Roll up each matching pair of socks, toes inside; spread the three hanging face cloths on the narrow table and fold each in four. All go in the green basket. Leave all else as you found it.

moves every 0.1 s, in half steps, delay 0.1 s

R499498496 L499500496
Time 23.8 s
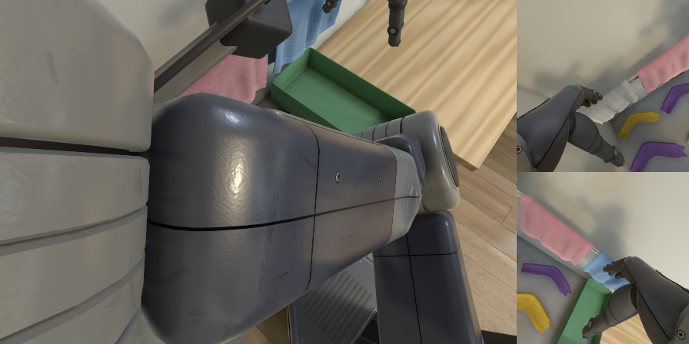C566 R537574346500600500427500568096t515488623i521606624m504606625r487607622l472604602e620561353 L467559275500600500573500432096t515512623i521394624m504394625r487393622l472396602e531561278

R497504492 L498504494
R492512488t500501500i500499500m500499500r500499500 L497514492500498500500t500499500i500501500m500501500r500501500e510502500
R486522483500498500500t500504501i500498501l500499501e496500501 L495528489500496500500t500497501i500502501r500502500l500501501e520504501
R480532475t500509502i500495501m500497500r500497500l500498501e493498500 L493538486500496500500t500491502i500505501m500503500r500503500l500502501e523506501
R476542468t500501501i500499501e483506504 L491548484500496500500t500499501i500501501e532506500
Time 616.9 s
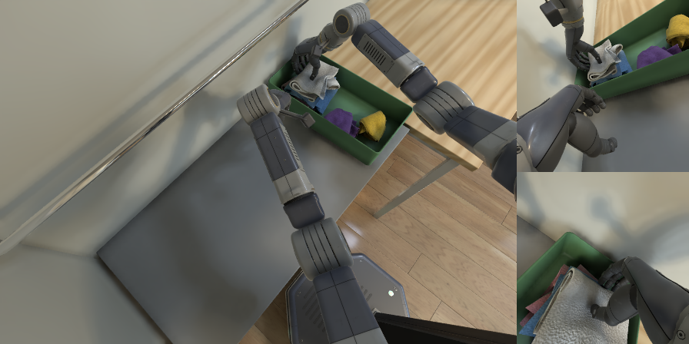C566 R534675413507599487426514565033t515523624i521570625m504572625r488569622l472571609e600630344 L510665362500600499463499407055t514488624i521418625m504418625r487417622l472415610e524629268

R502500496497500495500t501504500i500498500m500499500r500497500l500498500
R503500493497500495500t501510498i500495499m500498499r500496500l500496500
R503498493497500495500t501511498i500494499m500496499
R502498496495500496500t501509498i500495499
R502498496495500496500t501506499i500496499m500497500r500497500l500498500
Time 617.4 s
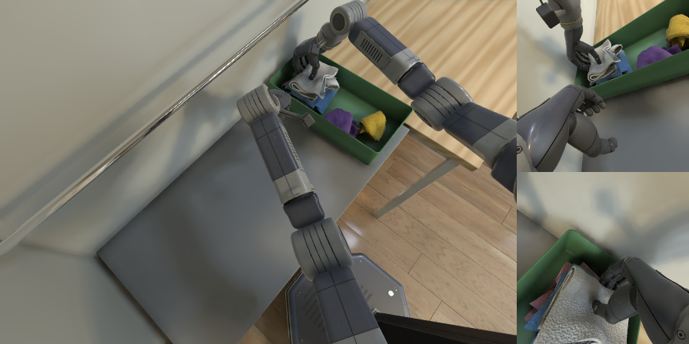C566 R535675413512598483426520565022t515530623i521566625m504569624r488566622l472567609e597627346 L510665362500600499463499407055t514488624i521418625m504418625r487417622l472415610e524629268

R501498494497500495500t500505499m500497500l500498500
R501498494497500495500t500505499i500497500
R502498496498500497500t500505499i500497500m500497500r500497499l500498500
R502498496498500497500t500506499i500497500
R502498496498500497500i500496500m500497500r500497500l500498500
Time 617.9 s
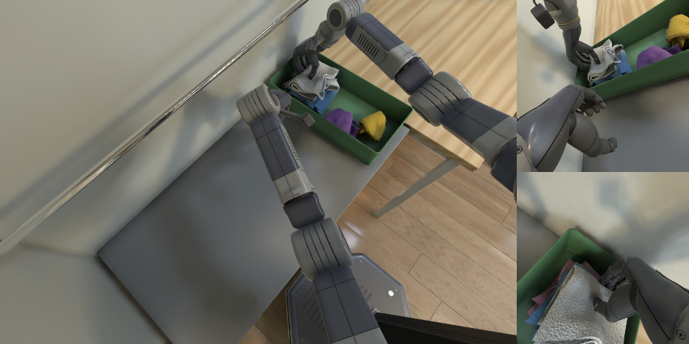C566 R535675412515597480427525564017t516533623i521563625m504566625r488564622l473565609e595625347 L510665362500600499463499407055t514488624i521418625m504418625r487417622l472415610e524629268

Rt500506499r500497500l500498500
R501498494499500498500t500506499i500496499m500497500r500497500l500498500
R501498494498500497500t500507498i500495498m500497499r500496500l500497500
R501498497i500495499m500497499
R501496497499500498500t500507498m500497499
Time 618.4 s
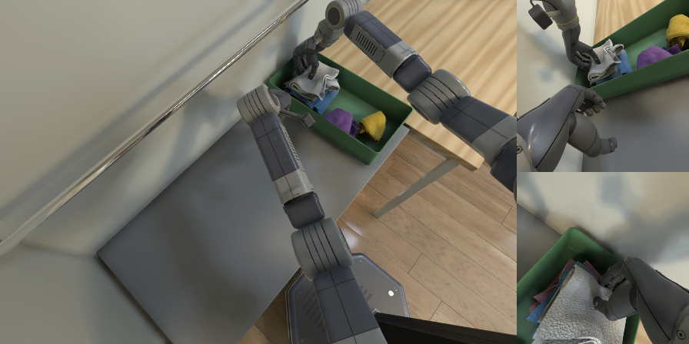C566 R535674412518596478428528563014t516534623i521562625m504564625r488560622l473561609e594623347 L510665362500600499463499407055t514488624i521418625m504418625r487417622l472415610e524629268

hold
hold
Rt500508498i500495499m500497500r500498499l500499500
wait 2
Rt500509497i500495498m500497499r500498500l500499500
hold
R502496496l500499500
R502494496
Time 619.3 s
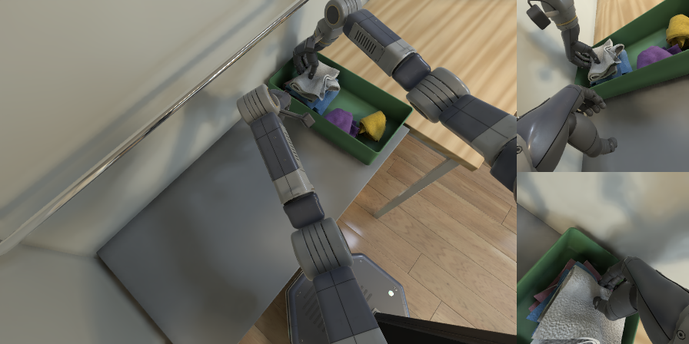C566 R535674412518596478428528563012t516534623i521561625m504562625r487558622l473559609e594623347 L510665362500600499463499407055t514488624i521418625m504418625r487417622l472415610e524629268

R501492494501500502500t500509498
R503488493502500503500
R504486495503500505500
R504484495505500504500
R503484493504500502500i499494499m500497499
